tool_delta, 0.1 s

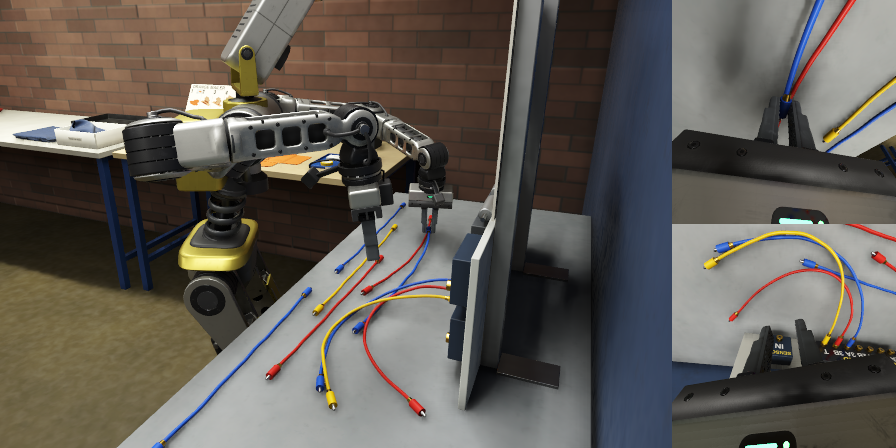R 55 362 796, 14 99 0, 1 0 100, 28. L 242 529 1296, 3 98 17, -98 0 18, 13. Base. Camera 569, -1 37 93, 100 1 0

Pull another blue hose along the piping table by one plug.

R500500500500500500500 L467464506502501508487 B500500500
